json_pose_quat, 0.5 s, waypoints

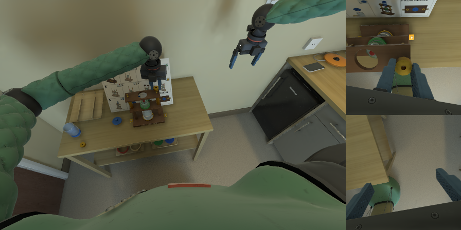R 662 -476 338, 0 0 -100, 0 -100 0, 110. L 656 -34 271, 0 0 -100, -26 -97 0, 27. Base. Camera 133 -19 806, 54 -10 -84, -19 -98 0
{"right": {"position": [0.662, -0.476, 0.338], "rotation": [0.002, -1.000, 0.000, 0.001], "gripper": 0.110}, "left": {"position": [0.656, -0.034, 0.271], "rotation": [0.000, 0.991, -0.132, 0.002], "gripper": 0.027}, "base": [0.000, 0.000, 0.000]}

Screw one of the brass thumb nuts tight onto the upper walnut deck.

{"right": {"position": [0.662, -0.476, 0.339]}, "left": {"position": [0.656, -0.033, 0.270], "rotation": [-0.004, 0.991, -0.132, 0.002], "gripper": 0.000}}
